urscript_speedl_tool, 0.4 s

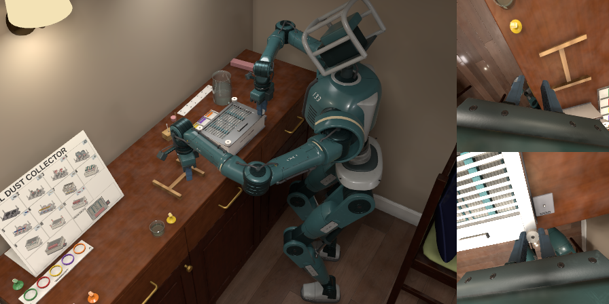R 97 1265 1552, 0 100 0, 61 0 80, 22. L -188 1215 1152, -1 100 0, -33 0 95, 34. Base. Camera 1359, -2 70 72, 100 4 0

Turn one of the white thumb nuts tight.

speedl(in_tool([0.000, 0.000, 0.000, 0.00, 0.00, 0.00]), a=5) # right
rq_move(254) # right
speedl(in_tool([-0.093, 0.214, 0.022, 0.01, 0.00, 0.25]), a=5) # left
rq_move(177) # left
set_base([0.000, 0.000, 0.000])
